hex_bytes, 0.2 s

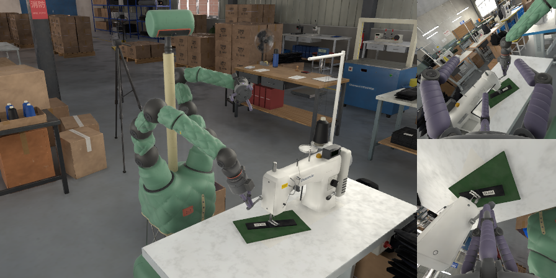R 164 766 1220, 40 91 14, -86 42 -29, 4. L 167 423 1558, -2 7 -100, -100 2 2, 102. Camera 913, 0 37 93, 100 0 0

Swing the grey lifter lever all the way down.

7E680F907800800800EE3800800800800800800000
